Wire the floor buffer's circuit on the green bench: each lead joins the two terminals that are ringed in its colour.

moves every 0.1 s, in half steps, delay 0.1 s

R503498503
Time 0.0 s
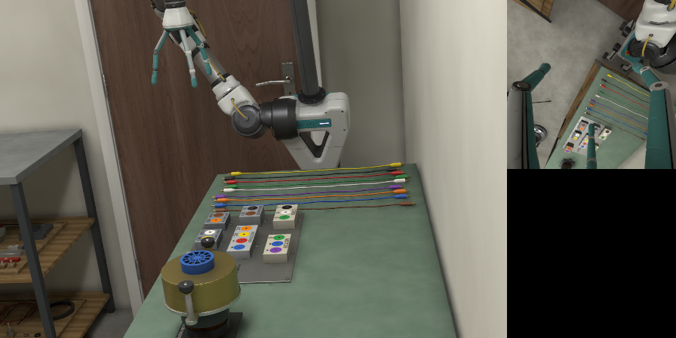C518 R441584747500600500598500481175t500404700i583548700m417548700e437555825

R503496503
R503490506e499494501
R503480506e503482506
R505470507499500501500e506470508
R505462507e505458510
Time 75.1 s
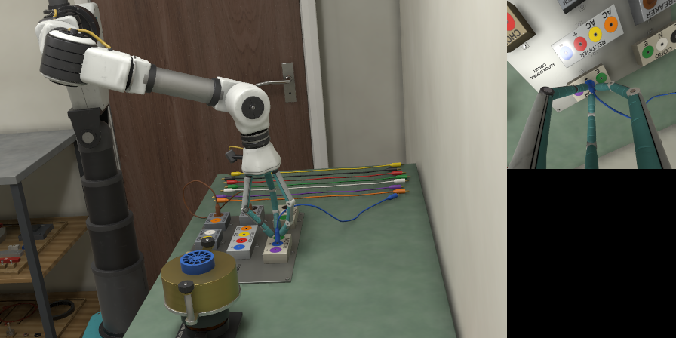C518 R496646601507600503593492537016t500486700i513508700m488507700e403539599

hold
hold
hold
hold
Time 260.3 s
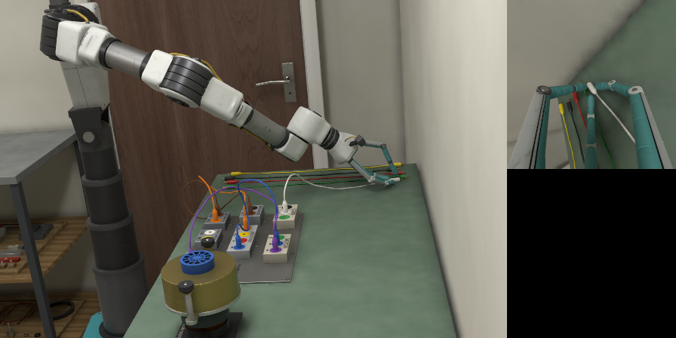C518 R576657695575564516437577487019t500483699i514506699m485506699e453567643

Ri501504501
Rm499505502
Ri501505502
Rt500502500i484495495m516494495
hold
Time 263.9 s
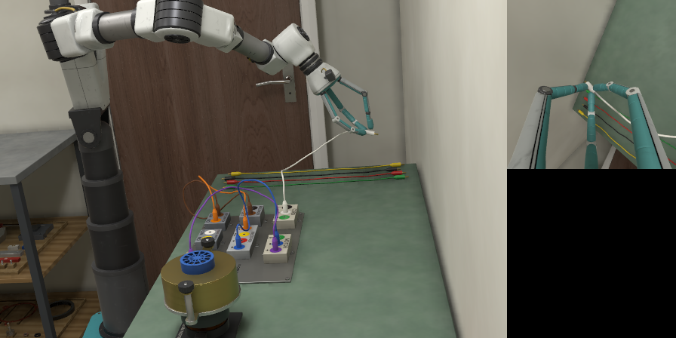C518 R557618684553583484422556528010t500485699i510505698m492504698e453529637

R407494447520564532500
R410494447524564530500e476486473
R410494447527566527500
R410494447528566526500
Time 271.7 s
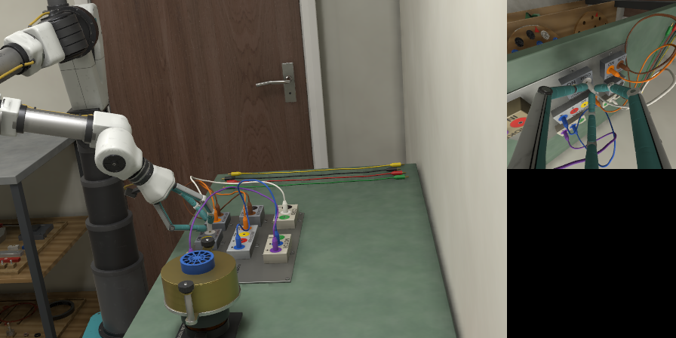C518 R455647625555575537559434548012t500485699i510507699m492505698e331554606

R505490507481502532500t500504499i497497499m502498500
R513486512469502548500t500508497i491493496m508494497e587466458
R520484516463502555500t500500501i500499500m498501500e620470453
R523484516459502560500t500497501i502501501m497503501
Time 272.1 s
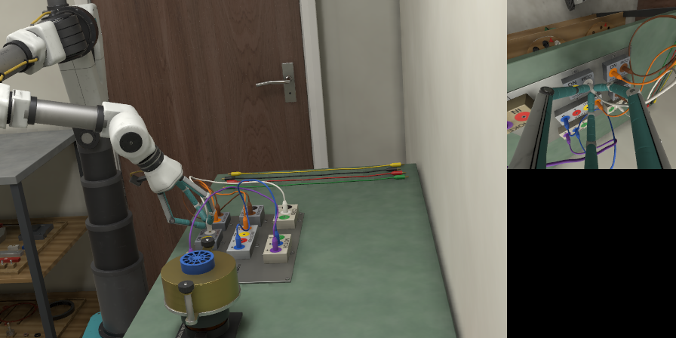C518 R455647626540588528569452553007t500491697i510504698m491503698e338551603

R523486516459502560500t500496502i502503502
R523488516462502552500
R519492515471500544500
R509494511480500528500i499500500
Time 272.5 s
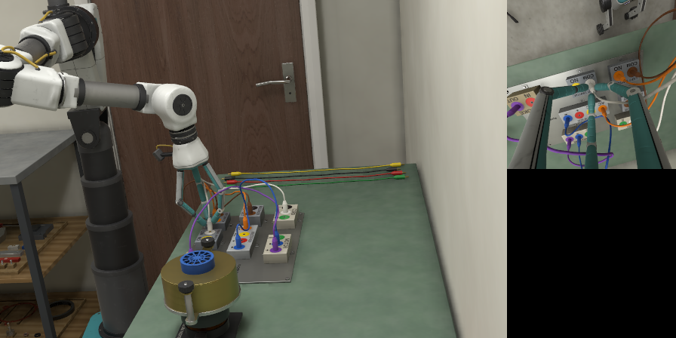C518 R457646627509599506580489559014t500487700i512507700m488507699e364545596

R502496507
hold
R497496503500500500500
hold
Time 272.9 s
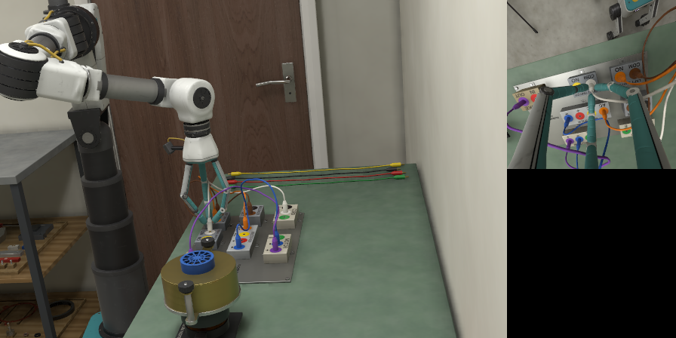C518 R457645627500600499580500560014t500487700i511507700m488507699e376543595

hold
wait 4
R496498502
hold
hold
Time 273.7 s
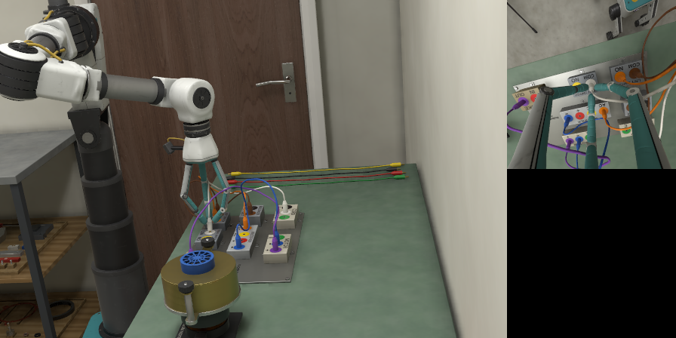C518 R457645627500600500580500560014t500487700i511507700m488507699e376543595

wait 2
Rt500505500i495497500m504497500
hold
Rt500506500i495497500m504497500
Rt500502500i497498499m502499500
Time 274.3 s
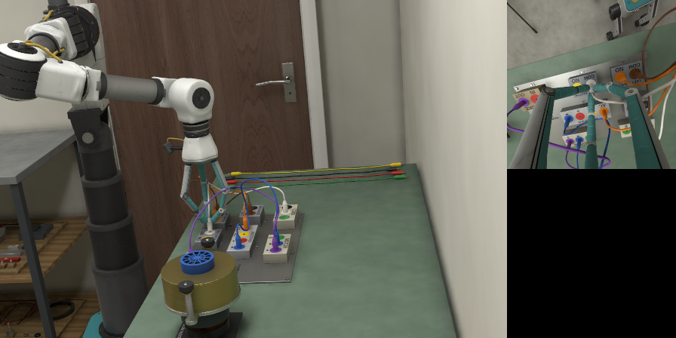C518 R457645627500600500580500560008t500490700i509506700m490505700e376543595

Rt500507497i490494496m509495496
Rt500513495i484490493m516491493
Rt500516494i480488491m520489492
Rm519490492
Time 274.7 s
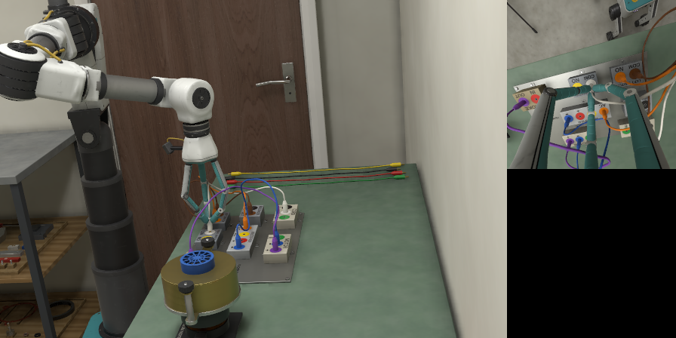C518 R457645627500600500580500560004t500493699i507505700m492504699e376543595

hold
R497500503t500509497i486492494m513493495
hold
hold
R494504500t500512495i483490492m516491493
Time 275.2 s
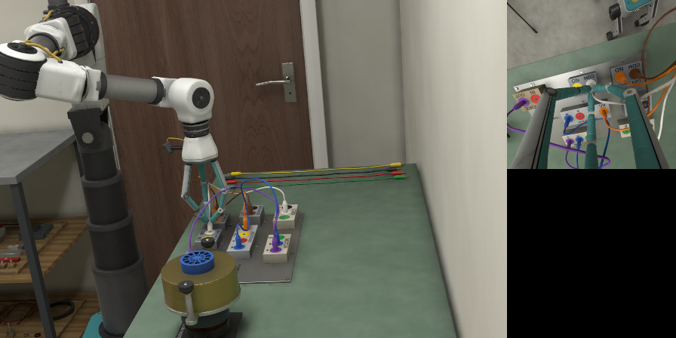C518 R457645627500600500580500560004t500493699i507505700m492504700e376543595

R492506500t500513495i482489492m518490492
R490510499t500514495i481488491
R489516500
R492520500
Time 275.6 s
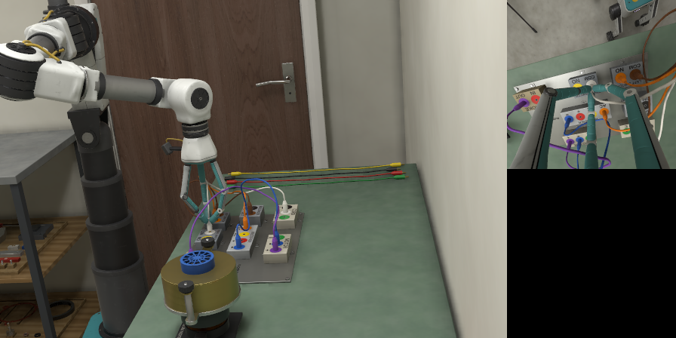C518 R456646627501600500580500560003t500494699i507505700m492504699e375543595

R493522502
R493522502
R493518502
hold
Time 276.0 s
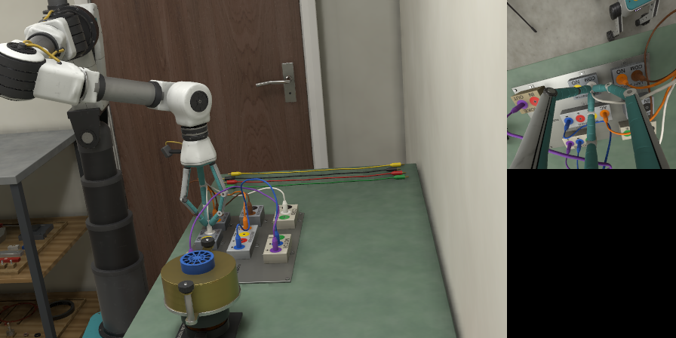C518 R456647627501600500580499560004t500493699i507505700m492504699e375543595

hold
R493508502t500513495
R493502502t500508497i488492495m513493495
R494500503t500497499i499499498m502500498
R494496503t500490500i507503500m495504500
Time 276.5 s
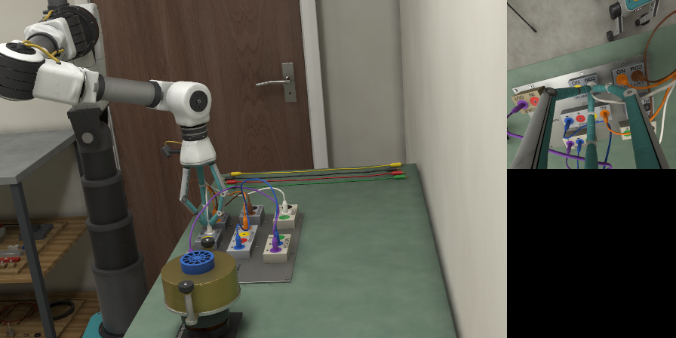C518 R456647627501600500580499560004t500493699i507505700m491504699e375543595

R494476503t500489501i508504500m494504501
R494446503i508504501m494504501
R497400503t500498500i503502500
R500364506499502501500m499501500
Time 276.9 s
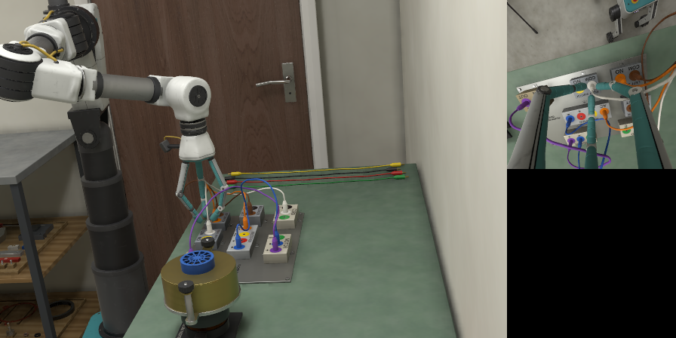C518 R455642627500600500580500560023t500482700i515509700m485509700e374543595

R505342521497504506500t500501500m501500500
R512346543492510512500
R523388584488516519500
R535438622484522526500e662452516
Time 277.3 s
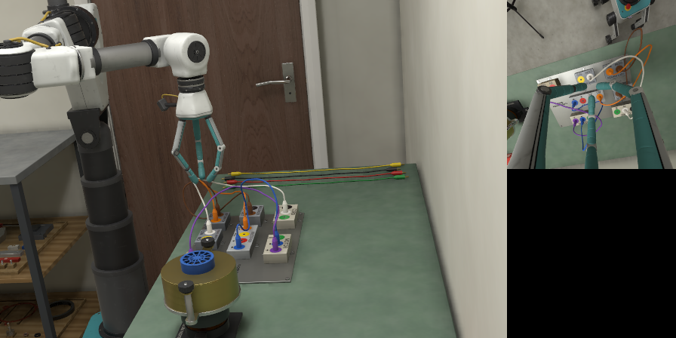C518 R456618631497600498582504557022t500483699i515509699m485509700e373542595

R541488644483526530500e701446536
R544518650483528533500e710442558
R543534648483530536500e708456581
R540538646483530536500e698470601
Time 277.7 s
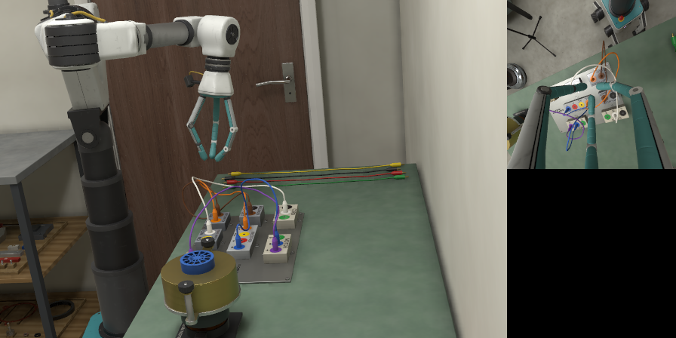C518 R462616653479597490587524543022t500483700i515509699m485509700e404533600

R541540644485532537500e684492616
R541542644487532537500e665510625
R541544641490532537500e648526634
R540546643492532539500e627538636
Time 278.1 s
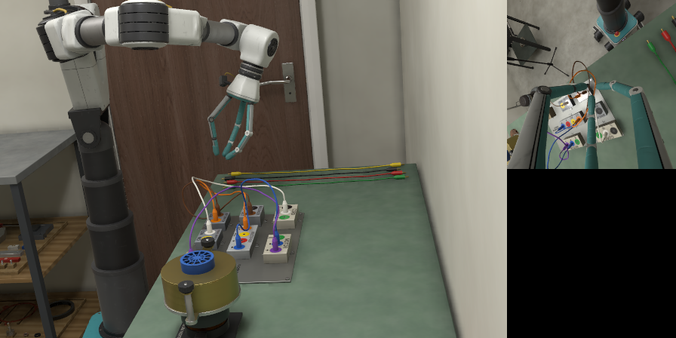C518 R468622677455589487585546524022t500483700i515509699m485509700e437530619

R540548640494532538500e610552640
R538556639496530537500e595568645
R535572630499528534500e576586641
R533584618500524530500e556598634
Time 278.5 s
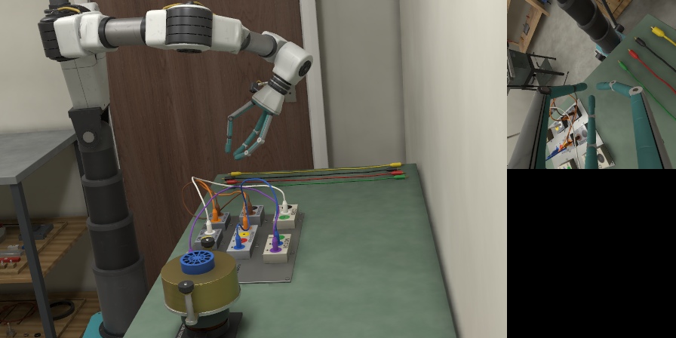C518 R473630700434575493575566507022t500483700i515509699m485509700e458537643

R525588597501520523500e539594620
R517588573501516517500
R512570549
R506552532499506504500
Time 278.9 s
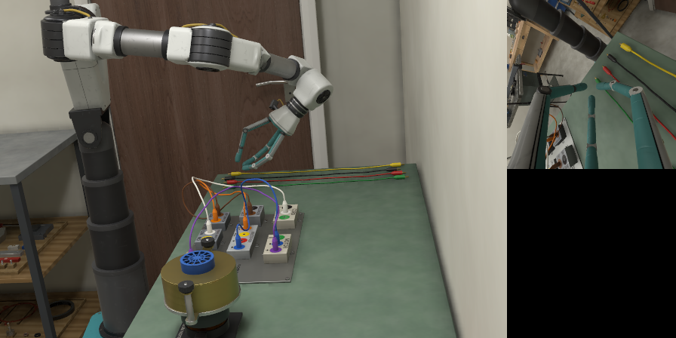C518 R477644717424565502565576499022t500483700i515509699m485509700e466553665

R502528518500502500500
hold
hold
hold
